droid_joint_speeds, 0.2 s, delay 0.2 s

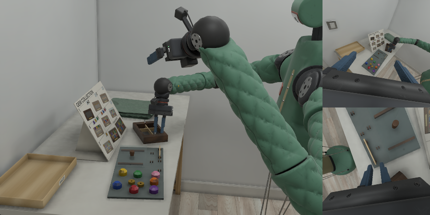R joints 59 52 -67 118 -101 80 -23, 670 -162 105, 3 31 -95, 100 -10 0, 21. L joints 20 69 26 120 -62 78 -16, 572 468 568, 50 -76 -41, -83 -56 2, 110. Torso joints 684. Base. Camera 478 1511 758, 10 -95 -30, -99 -12 3

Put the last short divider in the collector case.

[-0.03, -0.09, -0.09, -0.06, -0.02, -0.02, -0.26, 0.81, 0.01, 0.01, 0.00, 0.00, 0.00, 0.00, 0.01, 0.00, -0.002, 0.000, 0.000, 0.00]
